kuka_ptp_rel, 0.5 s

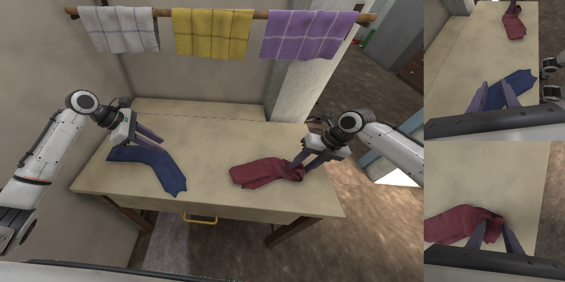R joints 50 47 -55 81 73 -84 -148, 512 -299 799, 2 17 -98, -11 -98 -18, 44. L joints 28 38 -13 94 72 -92 -50, 509 240 880, 19 -53 -83, -94 -33 0, 38. Torso joints 373. Base. Head 6 49. Camera 148 8 1339, 66 7 -75, 10 -100 0

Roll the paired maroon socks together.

R: PTP_REL {A1 0.01, A2 -0.77, A3 -0.10, A4 0.27, A5 -0.32, A6 0.13, A7 0.93}
R: GRIP(16.0)
L: PTP_REL {A1 0.05, A2 -0.03, A3 -0.04, A4 -0.04, A5 -0.03, A6 -0.01, A7 0.02}
